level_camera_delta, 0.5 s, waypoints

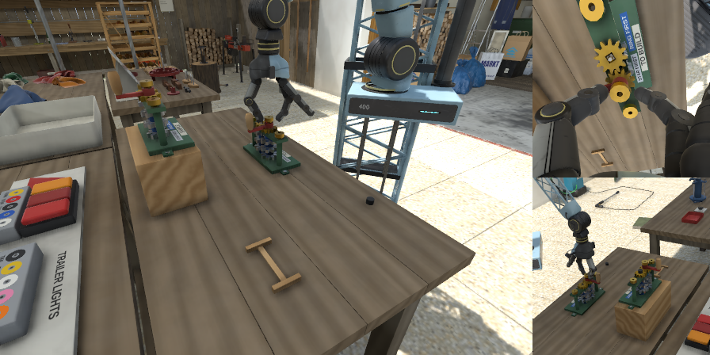R 4 274 827, 0 100 0, 99 0 13, 37, tips 0 -31 176, 30 122 160, 0 29 178, -30 123 159. Base. Camera 436, -1 52 85, 100 2 0

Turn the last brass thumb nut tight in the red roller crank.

R500499500500505500486t500505500i500503497m500491500r500502498 B500500500
